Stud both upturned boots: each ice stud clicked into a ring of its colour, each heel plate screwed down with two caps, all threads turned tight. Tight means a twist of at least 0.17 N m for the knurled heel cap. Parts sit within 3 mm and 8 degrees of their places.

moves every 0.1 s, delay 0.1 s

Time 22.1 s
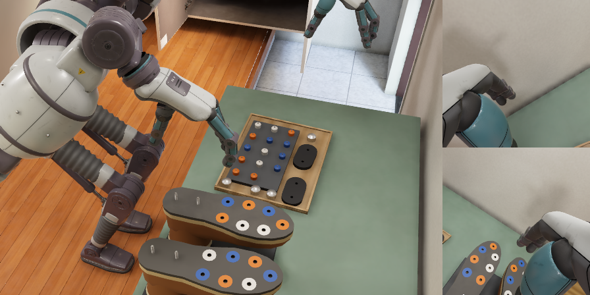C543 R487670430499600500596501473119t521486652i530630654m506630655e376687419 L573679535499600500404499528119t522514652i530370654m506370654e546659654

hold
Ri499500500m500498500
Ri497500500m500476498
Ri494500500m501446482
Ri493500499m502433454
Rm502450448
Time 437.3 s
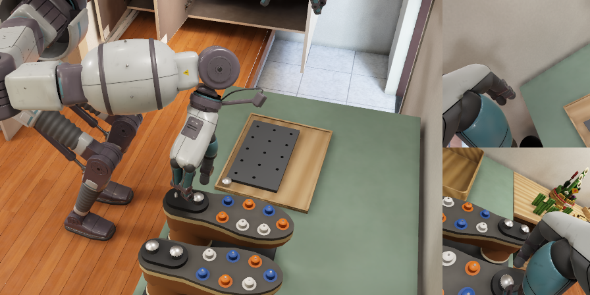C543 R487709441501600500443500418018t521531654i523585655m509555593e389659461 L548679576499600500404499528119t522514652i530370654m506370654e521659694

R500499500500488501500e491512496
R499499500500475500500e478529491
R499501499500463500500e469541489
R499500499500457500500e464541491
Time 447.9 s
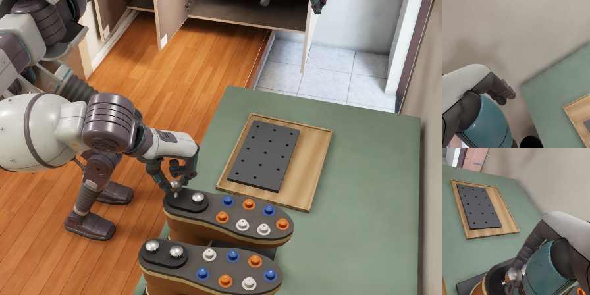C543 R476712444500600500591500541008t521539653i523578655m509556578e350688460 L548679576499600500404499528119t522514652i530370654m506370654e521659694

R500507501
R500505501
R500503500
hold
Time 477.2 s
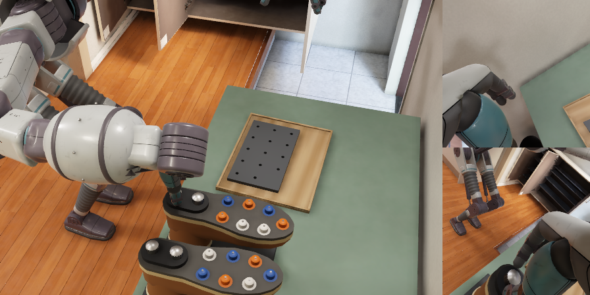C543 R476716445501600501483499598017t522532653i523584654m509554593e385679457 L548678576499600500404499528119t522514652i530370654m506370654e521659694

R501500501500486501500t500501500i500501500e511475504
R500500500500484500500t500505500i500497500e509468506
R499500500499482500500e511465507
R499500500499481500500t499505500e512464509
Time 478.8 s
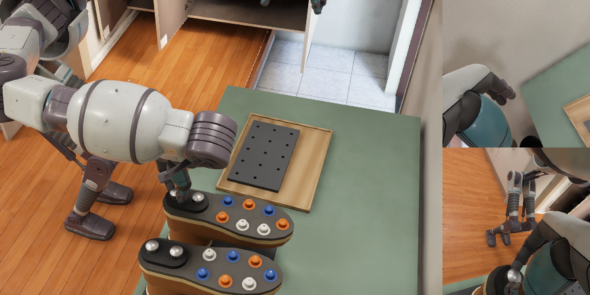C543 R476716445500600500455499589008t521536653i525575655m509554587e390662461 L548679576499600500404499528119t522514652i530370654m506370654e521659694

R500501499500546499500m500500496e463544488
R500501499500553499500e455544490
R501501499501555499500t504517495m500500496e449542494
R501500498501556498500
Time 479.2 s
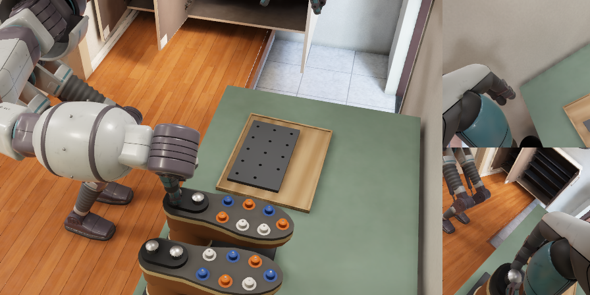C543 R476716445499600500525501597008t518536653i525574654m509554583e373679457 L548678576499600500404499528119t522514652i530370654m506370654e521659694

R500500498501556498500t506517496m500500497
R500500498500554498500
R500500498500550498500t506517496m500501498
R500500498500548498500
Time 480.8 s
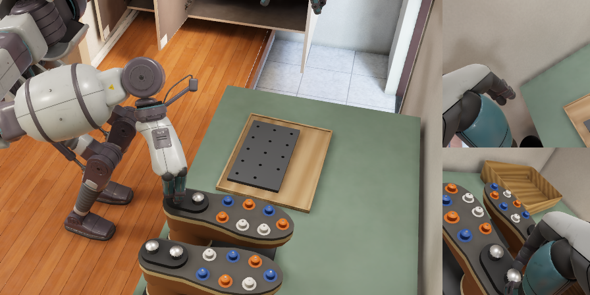C543 R475716444502600501504501400009t521536653i524575654m509556579e360685458 L548678576499600500404499528119t522514652i530370654m506370654e521659694

R500500500499525502500
R500500500500514502500
R500500500501511502500e513489500 Le500501500
R500500501501511501500e511483501 Le500501500
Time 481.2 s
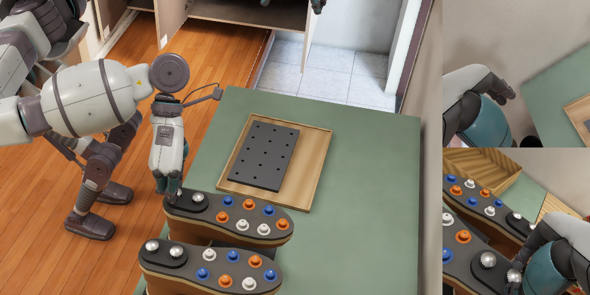C543 R475716444500600500476500403009t521536653i524575654m509556579e369682457 L548678576499600500404499528119t522514652i530370654m506370654e521659694

R501500501500511501500e509478502
R500500500500509501500e507480502
R499500500500506501500
hold
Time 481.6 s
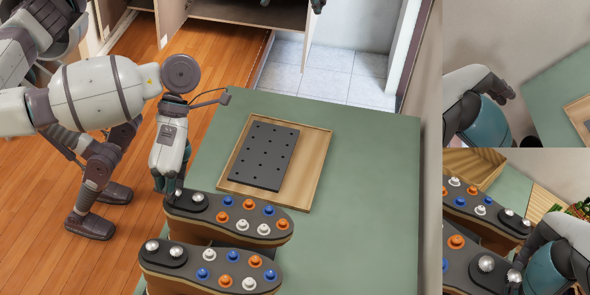C543 R475716444500600499464499407009t521536653i524575654m509556579e372675458 L548679576499600500404499528119t522514652i530370654m506370654e521659694

hold
Rt503512497i501490497
Rt501504499i500497499
Rt500499500i500501500
hold
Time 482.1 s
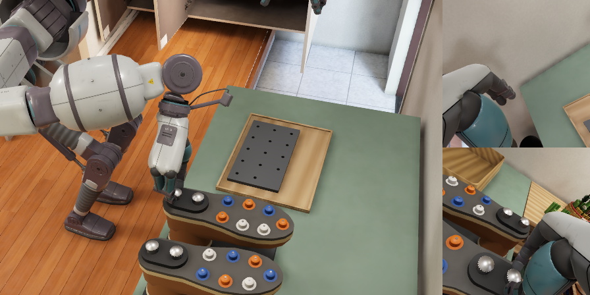C543 R475716444499600499464499407011t521535653i524576654m509556579e372675458 L548679576499600500404499528119t522514652i530370654m506370654e521659694

R500500500t500499500i500501500
Ri500501500
Rt500497500i499503500
Rt500496500i499504500
Rt500496500i499505500
Rt500499500
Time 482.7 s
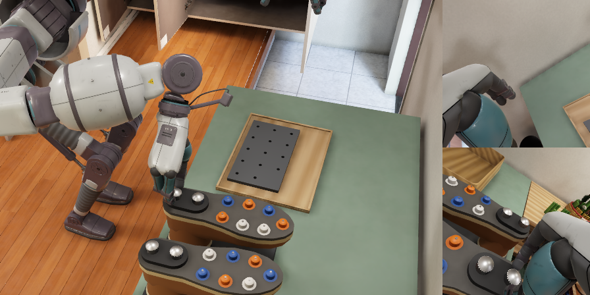C543 R475716444499600500464499407017t521530653i523580655m509556579e372675458 L548679576499600500404499528119t522514652i530370654m506370654e521659694

Rt501501500i500503500m500500502
R500499500m500498509
Rt500502500i500501500m500498509
R500499500t500501500m500497507
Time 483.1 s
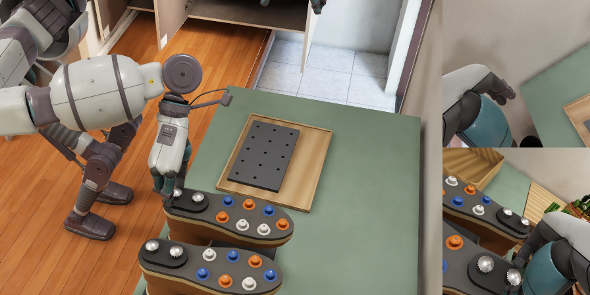C543 R475716444499600500464499407017t522531653i523583655m509554586e372674458 L548679576499600500404499528119t522514652i530370654m506370654e521659694

R501499500500497500500m500499504
R501499500500485500500m500500503
R501500500500471500500m500502504e475524498
R499500499500459499500m500501502
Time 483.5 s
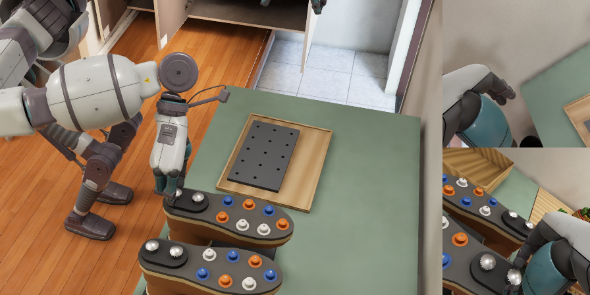C543 R476716444499600500484500401016t522532653i523584655m509553591e367679458 L548679576499600500404499528119t522514652i530370654m506370654e521659694

R498501498500453499500m500501502
R499500499500449499500
R501500500500448500500
R501500499500449499500
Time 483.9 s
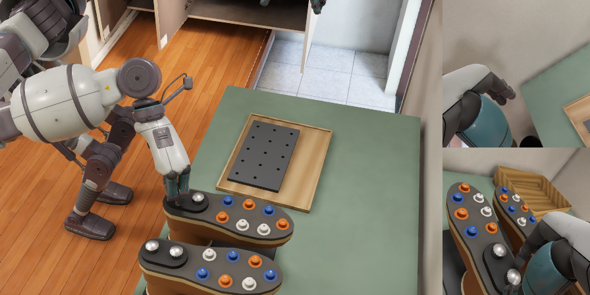C543 R475716444498600499553500415017t522532653i523584655m509554592e350690460 L548678576499600500404499528119t522514652i530370654m506370654e521659694

R501500499500451498500
R500500499501454498500
R500500500501456499500
R501500500501457499500
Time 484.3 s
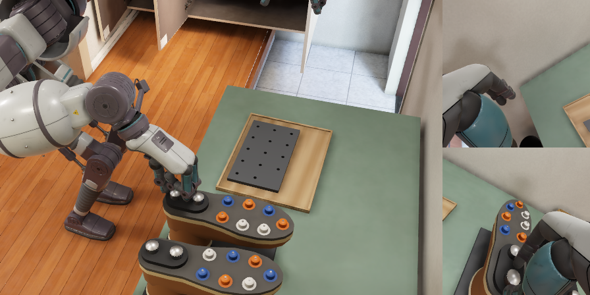C543 R476716444499600499594501467017t522532653i523584655m509554592e343694462 L548679576499600500404499528119t522514652i530370654m506370654e521659694

R501500500501457499500
R501500500501457499500
R501501500501459500500
R501500500500465500500
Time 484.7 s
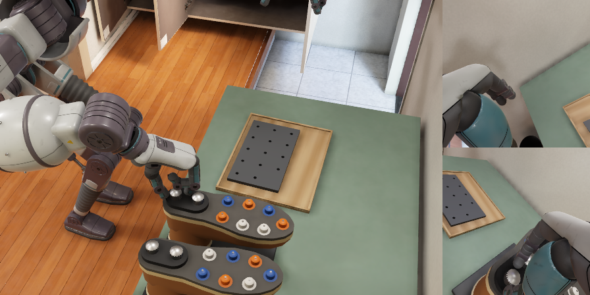C543 R476716444500600499596500528017t522532653i523584655m509554592e347691460 L548679576499600500404499528119t522514652i530370654m506370654e521659694

R501500501500478500500
R500500501501491500500
hold
hold
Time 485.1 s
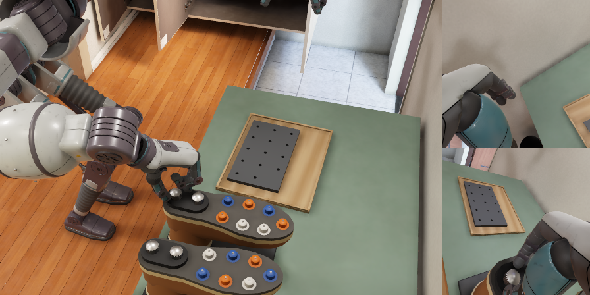C543 R476716444501600500589499546017t522532653i523584655m509554592e351689459 L548679576499600500404499528119t522514652i530370654m506370654e521659694

R500501500t500501500
Rt500505500i500496500
R500501500
R500501500t500504500i500496500
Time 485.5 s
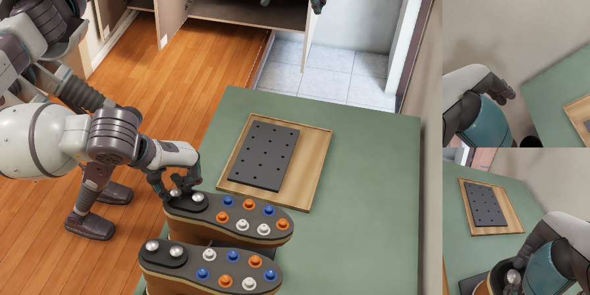C543 R476716444501600500589499546013t522534653i523581655m509554592e351689459 L548679576499600500404499528119t522514652i530370654m506370654e521659694

Rt500499500i501496500
Ri501496500
Rt500498500i501496500
R500500500500502500500t500501500i499500500
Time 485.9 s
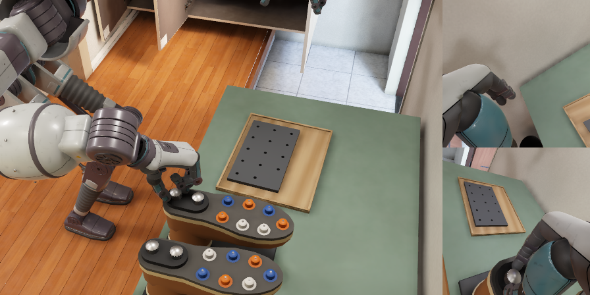C543 R476716444501600500589499546012t521533653i524577655m509554593e351689459 L548679576499600500404499528119t522514652i530370654m506370654e521659694

R500500499500513500500t501512497i501491497m500500498
R499500499500525500500t502523493i503481493m500499496
R499500500500532500500t503530490i505474489
R499499500500533500500m500500496
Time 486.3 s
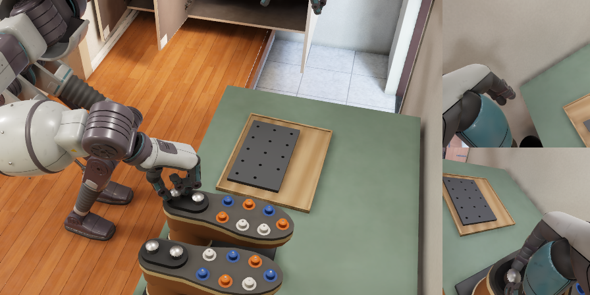C543 R476717444500600500599500517007t520537652i525575654m509554589e346692461 L548679576499600500404499528119t522514652i530370654m506370654e521659694

R500499500500533500500i504475490m500500496
R499499499500533500500t507527491m500500496
R499499499499533500500t508527491m500500496
R499499500499532500500t509527491m500500496
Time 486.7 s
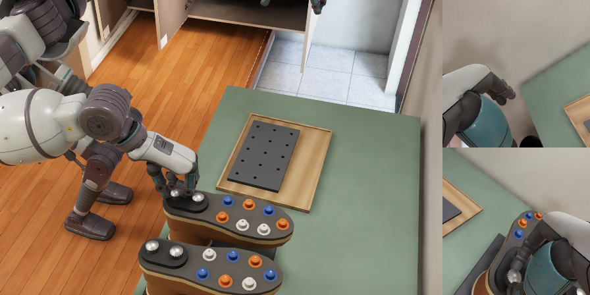C543 R476717444500600500595500469006t518537652i526574654m509554585e342693462 L548679576499600500404499528119t522514652i530370654m506370654e521659694

R499499500500532500500
R499499500500531500500t509527491m500500496
R500499500499520500500
hold
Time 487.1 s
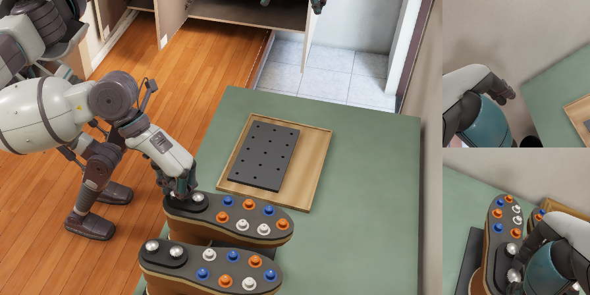C543 R476717444500600500576500435007t517537652i526574654m509554580e344691461 L548679576499600500404499528119t522514652i530370654m506370654e521659694

Rt512528491m500502499
hold
R500499500500502500500
R499499500500508500500
R499499500500515499500t514528491i502477491
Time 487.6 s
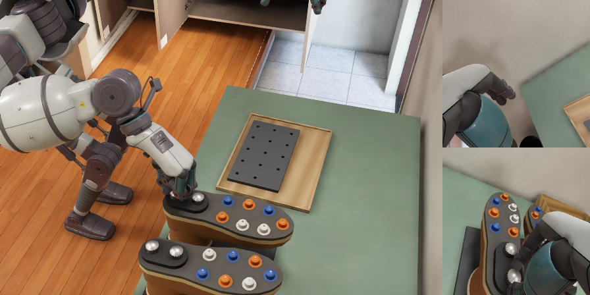C543 R476717444500600499574500433008t518537653i526574654m509556579e345691461 L548679576499600500404499528119t522514652i530370654m506370654e521659694

R500499500500519499500
R500499500500518500500
R500499500500511500500
hold
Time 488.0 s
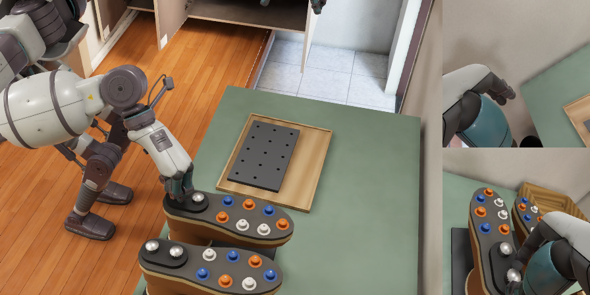C543 R475717444500600500556500417008t520537653i525575654m509556579e348690460 L548679576499600500404499528119t522514652i530370654m506370654e521659694

hold
R500499500500508500500
R500499500500516500500
R500499501499519500500
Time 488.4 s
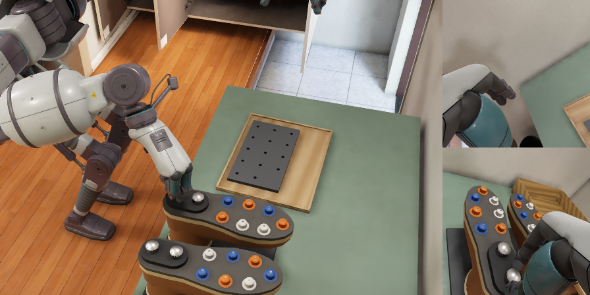C543 R475717444500600500549500413008t521537653i525575654m509556579e350689460 L548679576499600500404499528119t522514652i530370654m506370654e521659694

R500499501499518500500
R500499500499512500500
Rt512528490
hold
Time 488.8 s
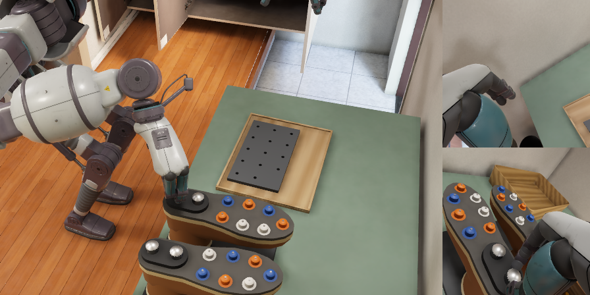C543 R475717444500600500531500405008t519537653i525575654m509556579e354688459 L548679576499600500404499528119t522514652i530370654m506370654e521659694

hold
R500499500500508500500
R500499500500516500500
R501499500500519500500
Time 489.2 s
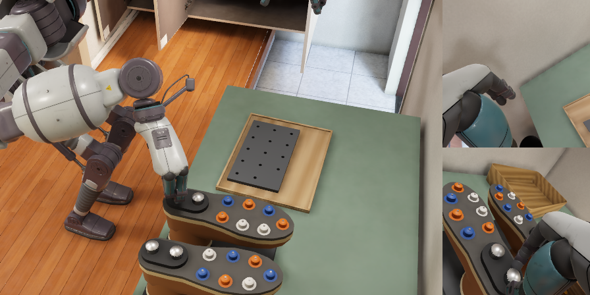C543 R475717444500600500524500403008t520537653i525575654m509556579e357687458 L548679576499600500404499528119t522514652i530370654m506370654e521659694

R501499500500518500500t514528490
R500499500499512501500
hold
hold
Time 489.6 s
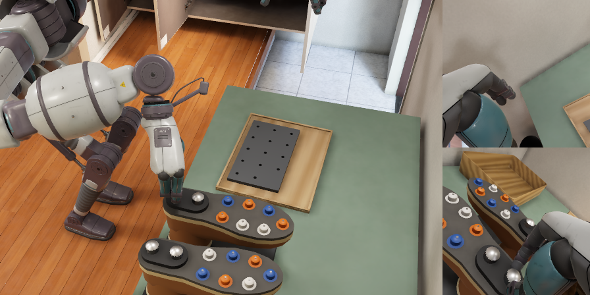C543 R475717444500600499505499400008t519537653i525574654m509556579e361686458 L548679576499600500404499528119t522514652i530370654m506370654e521659694

R501499500500509500500
R500499500500516500500
R501499500500519500500e518492499 Le500501500
R501499500500518500500t516529490
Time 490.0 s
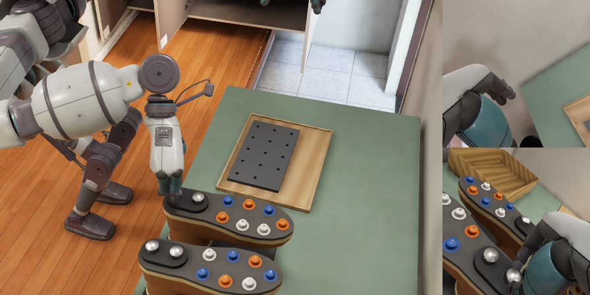C543 R475717444500600500491500400008t519537653i525574654m509556579e366685457 L548679576499600500404499528119t522514652i530370654m506370654e521659694

R500499500500512500500
R500499500500506501500
hold
hold
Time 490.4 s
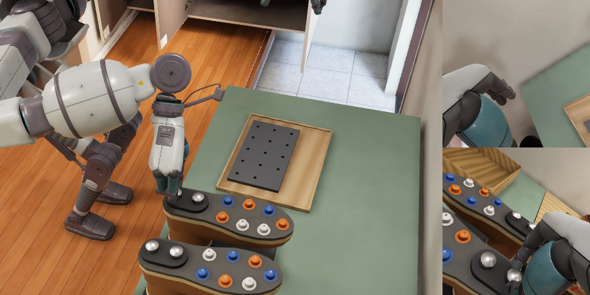C543 R475716444500600500478500402008t521537653i525575654m509556579e369684457 L548679576499600500404499528119t522514652i530370654m506370654e521659694

Rt511522493i502483494
Rt504508498i500494498
Rt500499500i500501500
hold
Rt501500500i500501500
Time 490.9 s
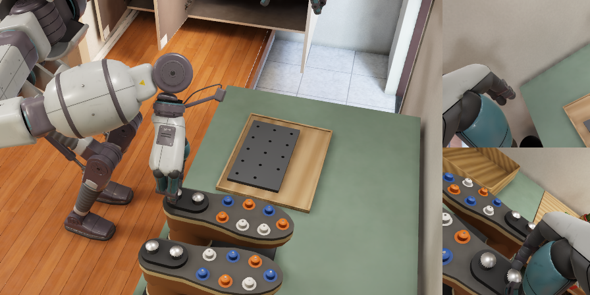C543 R475716444499600500477499403011t520534653i525577654m509556579e369684457 L548679576499600500404499528119t522514652i530370654m506370654e521659694

Rt501500500
Rt501498500i500502500
Rt501496500i499505500m500499504
Ri498507500m500500507
Rt500499500i498505500m500500507
Rm500500508
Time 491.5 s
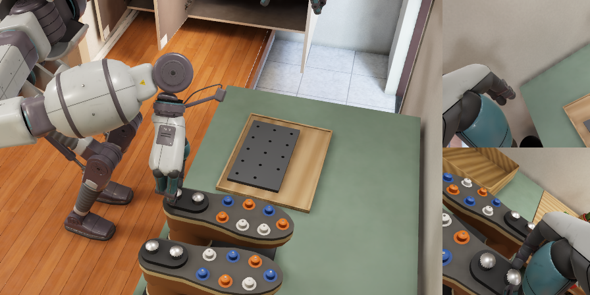C543 R475716444499600500477499403018t521531653i524583655m509555584e370683457 L548679576499600500404499528119t522514652i530370654m506370654e521659694

Rt500501500m500499506
Rt500501500m500499505
R500499500
R500499500500498500500m500500502
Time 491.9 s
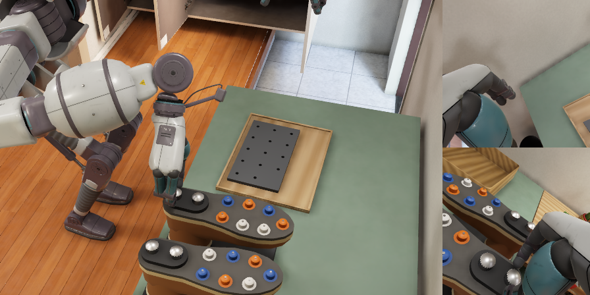C543 R475716444499600500477499403017t521532653i523584655m509554591e370683457 L548679576499600500404499528119t522514652i530370654m506370654e521659694

R500499499500487500500
R500500499500473500500
R500500499500461500500
R500500500500454499500
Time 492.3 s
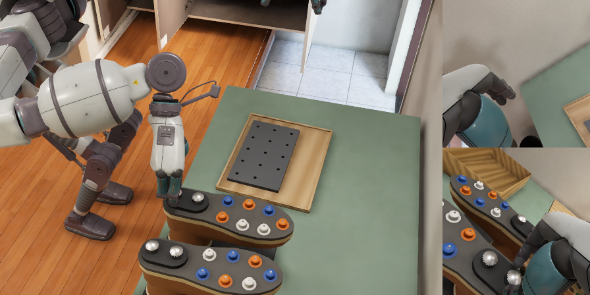C543 R475716444499600500503500400017t521532653i523584655m509554593e361686458 L548679576499600500404499528119t522514652i530370654m506370654e521659694

R500499500500457499500
R500499500500465499500
R501499500500479498500
R500500499
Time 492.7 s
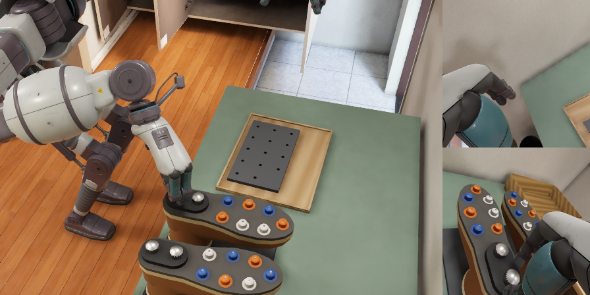C543 R475716444499600499556500417017t521532653i523584655m509554593e348689460 L548679576499600500404499528119t522514652i530370654m506370654e521659694

hold
hold
R500501501t500502500
R500502501t500505500i500496500
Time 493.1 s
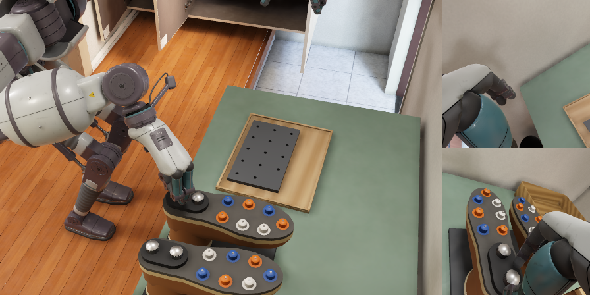C543 R475716444500600499558499419017t521532653i523584655m509554593e347689460 L548679576499600500404499528119t522514652i530370654m506370654e521659694

hold
R500501500t500504500
Rt500499500i500496500
hold
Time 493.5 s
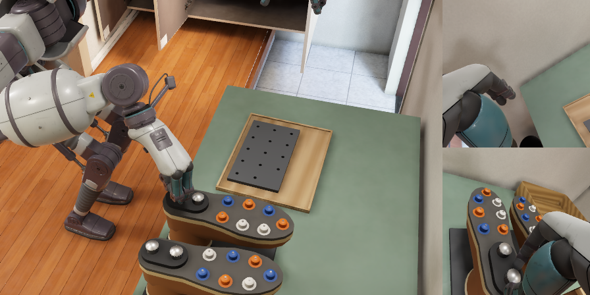C543 R475716444500600499558499419012t521535653i523579655m509554593e347689460 L548679576499600500404499528119t522514652i530370654m506370654e521659694

Ri501496501
R500500500500501501500i501496500
R500500500500509500500t501511497i502491497m500500499
R500501500500518500500t502523494i503481493m500499496
R500500501500522500500t503531489i504473488
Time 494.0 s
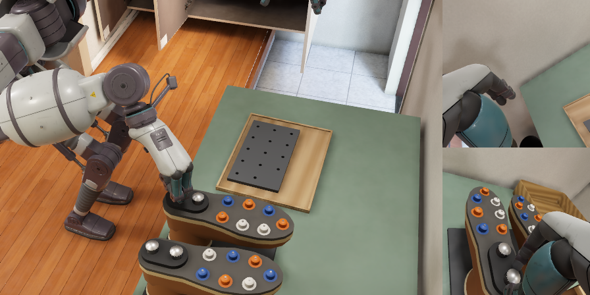C543 R475716444500600499551499414009t521535653i524576655m509554592e350689460 L548679576499600500404499528119t522514652i530370654m506370654e521659694

R500500501500521500500t504530490m500500496
R500500500500513500500t506529490i505473489m500500496
R500499500500505501500t508529490m500500496
Rt510529490m500500496
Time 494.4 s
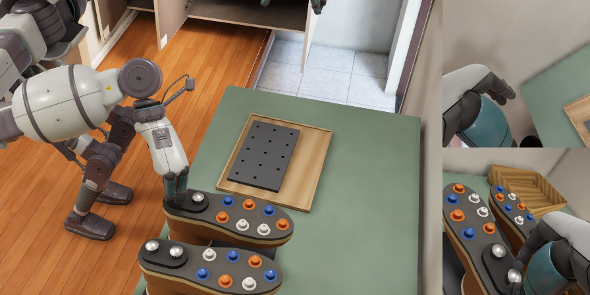C543 R475717444500600500529500404007t517538652i524575654m509554587e355688459 L548679576499600500404499528119t522514652i530370654m506370654e521659694

hold
R499499500500501500500m500500496
R499499500500508500500
R499499500500515500500t510529490m500500496
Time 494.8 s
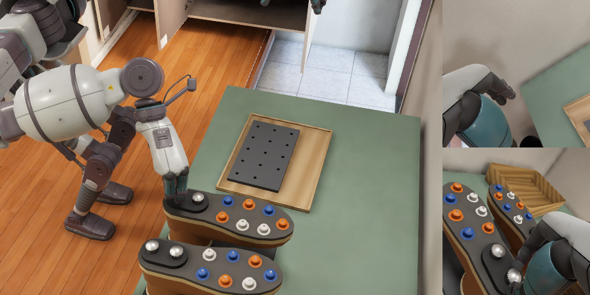C543 R475717444500600500527500404006t517538652i525575654m509554582e356687458 L548679576499600500404499528119t522514652i530370654m506370654e521659694

R500499500500519500500
R500499500500518500500i504474490m500501498
R500499500499512501500
Rt513529490m500502499
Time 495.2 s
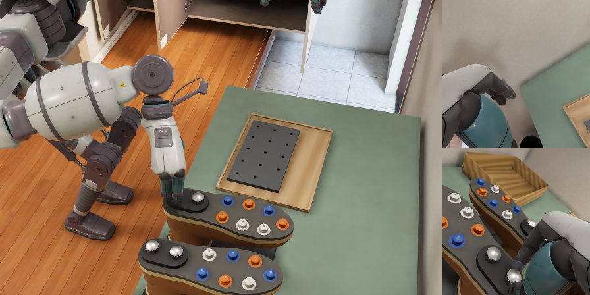C543 R475717444500600500503500400006t515538652i526574654m509555579e362686458 L548679576499600500404499528119t522514652i530370654m506370654e521659694

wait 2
Rt511523493i501481492
Rt504508499i500493498
Rt500499500i500501500
hold
Rt501500500i500501500
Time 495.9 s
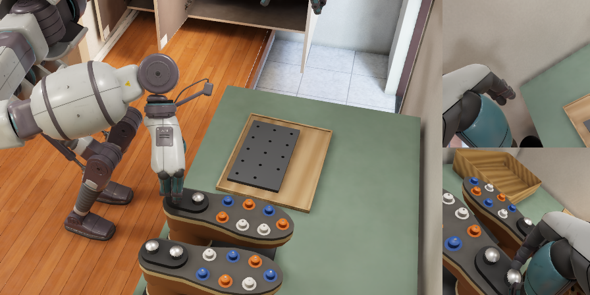C543 R475716444499600499501499400010t514536652i527576655m509556578e363686457 L548679576499600500404499528119t522514652i530370654m506370654e521659694

Rt501500500
Rt501498500i500502500
Rt503494500i499507500m500499504
Rt506494500i498509500m500499507
Rt505497501i497507500m500500507
Ri497503500m499500507
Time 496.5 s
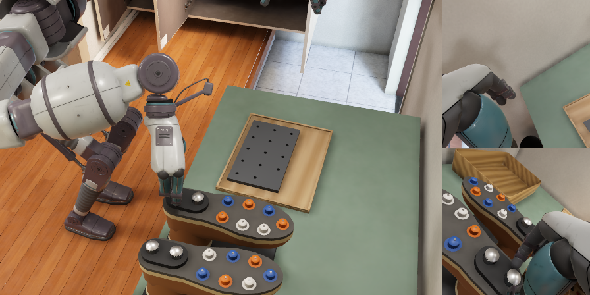C543 R475716444499600499501499400019t519530653i525584655m509555583e363686457 L548679576499600500404499528119t522514652i530370654m506370654e521659694

Ri498500500m499500507
Rt501501500m500499506
Rm500499504
hold
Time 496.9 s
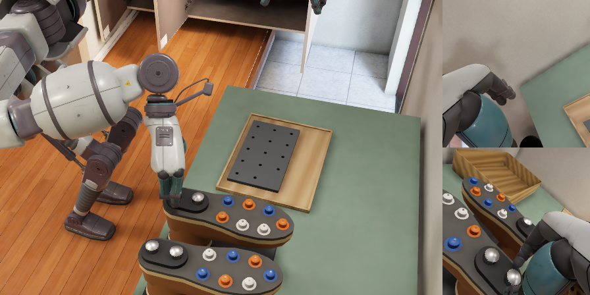C543 R475716444499600499501499400019t521531653i523585655m509555591e363686457 L548679576499600500404499528119t522514652i530370654m506370654e521659694

R500499500m500500501
R500497500
R500494500
R500490500t500498500i499502500
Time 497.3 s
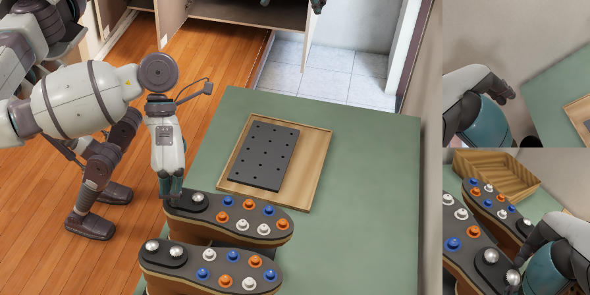C543 R475715444499600499501499400018t521531653i523585655m509554592e363686457 L548679576499600500404499528119t522514652i530370654m506370654e521659694

R500487500t500495500i499505500
R499484501t501491500i499508500
R494476502501499500500t500489500i499510500
R489467503501497500500t500491500i499509500
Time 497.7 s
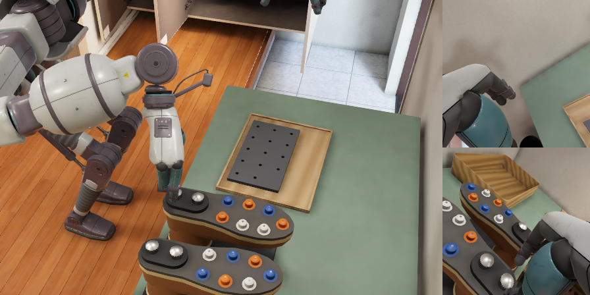C543 R474708444499600500502500400030t521523653i522593655m509554593e364685457 L548679576499600500404499528119t522514652i530370654m506370654e521659694

R481466505500492500500
R475471507499486500500
R469473508500483500500
R466472508501482500500
